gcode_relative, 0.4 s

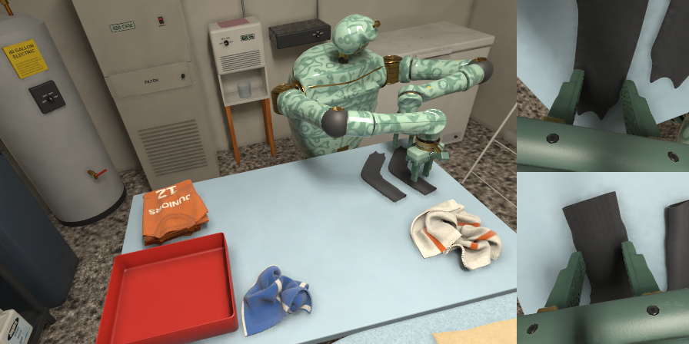R 542 60 845, 1 0 -100, 4 -100 0, 40. L 375 126 845, 1 0 -100, -80 -60 -1, 40. Base. Camera 1196 -694 1584, -77 22 -60, 35 93 -12

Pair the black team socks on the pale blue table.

T1 G91 G1 X0.0 Y0.7 Z-9.5
T2 G91 G1 X1.4 Y0.9 Z-9.4
